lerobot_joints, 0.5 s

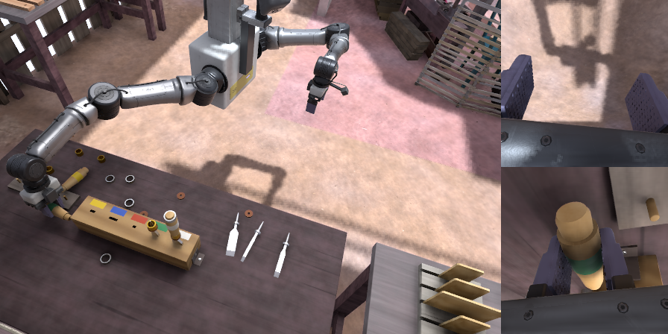R joints 68 127 -88 48 118 -78 -85, -90 -900 55, 17 -13 -98, -6 99 -14, 31. L joints 104 18 -85 103 105 -96 86, 449 3 108, 0 0 -100, 0 -100 0, 94. Torso joints 92. Base. Camera 678 -1064 983, -26 56 -79, 87 49 6
{"right_j1.pos": 68.3, "right_j2.pos": 127.3, "right_j3.pos": -87.8, "right_j4.pos": 47.6, "right_j5.pos": 118.5, "right_j6.pos": -78.5, "right_j7.pos": -85.0, "right_grip.pos": 33, "left_j1.pos": 103.8, "left_j2.pos": 18.3, "left_j3.pos": -85.3, "left_j4.pos": 102.7, "left_j5.pos": 104.9, "left_j6.pos": -95.8, "left_j7.pos": 85.7, "left_grip.pos": 100, "t1.pos": 92.1, "forward.pos": 0.0, "left.pos": 0.0, "turn_left.pos": 0.0}

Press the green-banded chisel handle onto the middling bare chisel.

{"right_j1.pos": 48.3, "right_j2.pos": 137.1, "right_j3.pos": -74.5, "right_j4.pos": 73.5, "right_j5.pos": 108.4, "right_j6.pos": -68.3, "right_j7.pos": -77.5, "right_grip.pos": 0, "left_j1.pos": 103.9, "left_j2.pos": 18.3, "left_j3.pos": -85.3, "left_j4.pos": 102.5, "left_j5.pos": 104.9, "left_j6.pos": -95.8, "left_j7.pos": 85.6, "left_grip.pos": 100, "t1.pos": 91.7, "forward.pos": 0.0, "left.pos": 0.0, "turn_left.pos": 0.0}
